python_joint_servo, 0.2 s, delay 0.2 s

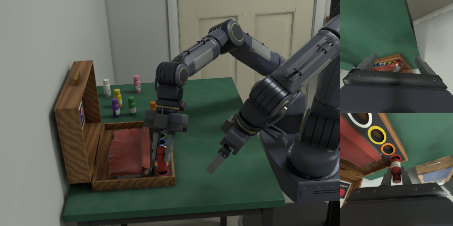R joints -39 65 17 45 -21 59 -14, 527 281 80, 20 44 -88, -91 41 0, 25. L joints 64 -12 29 112 22 57 -80, 374 350 110, 45 -27 -85, 52 85 0, 110. Torso joints 316. Base. Camera 508 1302 734, -1 -89 -46, -100 4 -6
right.servo_j([-0.683, 1.129, 0.291, 0.789, -0.373, 1.038, -0.248])
right.gripper.move(0.025)
left.servo_j([1.120, -0.215, 0.500, 1.950, 0.390, 0.996, -1.389])
left.gripper.move(0.110)
torso.move(0.316)
base.move(0.000, 0.000, 0.000)

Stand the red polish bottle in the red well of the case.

right.servo_j([-0.680, 1.127, 0.290, 0.801, -0.373, 1.029, -0.247])
right.gripper.move(0.021)
